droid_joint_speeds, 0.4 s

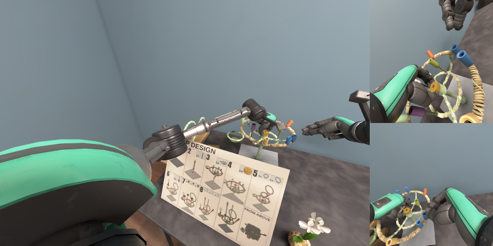R joints 91 15 -88 58 -97 31 -117, 701 80 282, 3 71 -70, 100 -4 0, 0, tips 14 41 124, 23 49 125, 6 50 125, -10 41 60, -21 40 54. L joints 67 33 -53 68 40 -53 14, 724 224 201, 23 11 -97, -95 24 -19, 18, tips 18 -29 124, 23 -66 126, 7 -60 125, -10 -43 56, -22 -41 51. Torso joints 254. Base. Head 48 28. Camera 113 70 609, 53 66 -53, 74 -67 -8

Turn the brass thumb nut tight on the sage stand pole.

[0.00, 0.01, 0.00, 0.01, -0.01, 0.00, 0.01, 1.00, 0.000, 0.000, 0.000, 0.000, 0.000, 0.000, 0.000, 0.000, 0.000, 0.000, 0.000, 0.000, 0.000, 0.000, 0.000, 0.00, 0.05, 0.04, -0.07, 0.43, 0.13, -0.58, 0.97, 0.000, 0.000, 0.000, 0.000, 0.000, 0.000, 0.000, 0.000, 0.000, 0.000, 0.000, 0.000, 0.000, 0.000, 0.000, 0.000, 0.000, 0.000, 0.000, 0.00, 0.00]
